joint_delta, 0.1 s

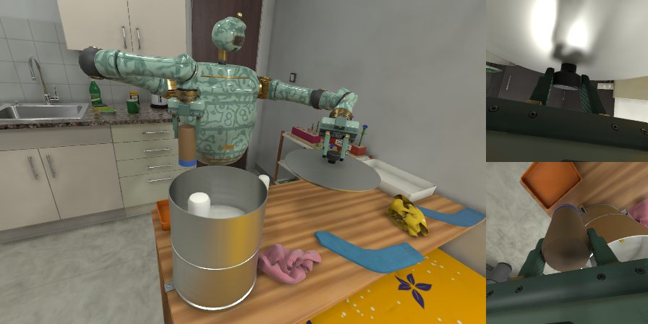R joints 120 60 -107 125 -109 109 -127, 347 -258 1297, 0 -1 -100, 44 90 -1, 60. L joints 88 31 -79 69 110 -60 2, 659 112 1307, 50 -55 -67, 75 67 2, 39. Torso joints 538. Base. Camera 1084 -449 1554, -79 45 -42, 46 88 8

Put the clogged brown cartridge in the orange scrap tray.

R445542478565455446551490 L500502500504499501502490 B500500500
